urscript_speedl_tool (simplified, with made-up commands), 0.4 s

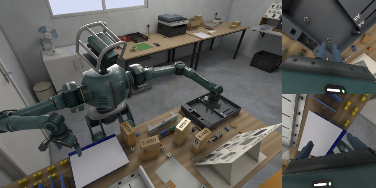R -367 685 445, 0 100 0, -95 0 32, 110. L 478 792 816, 7 99 12, 87 0 -50, 22. Base. Camera 1673, -1 61 79, 100 2 0

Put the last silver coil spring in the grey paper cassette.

right: speedl(in_tool([0.000, 0.000, 0.000, 0.00, 0.00, 0.00]), a=5)
right: rq_move(0)
left: speedl(in_tool([-0.129, 0.000, -0.199, 0.05, -0.01, -0.35]), a=5)
left: rq_move(204)
set_base([0.000, 0.000, 0.000])
